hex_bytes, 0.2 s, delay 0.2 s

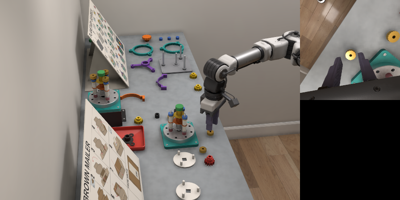R 201 889 1180, 0 100 0, -56 0 -83, 34. Base. Camera 1740, -1 55 83, 100 3 0

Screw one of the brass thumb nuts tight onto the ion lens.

7FF7FD88A800800800B19800800800
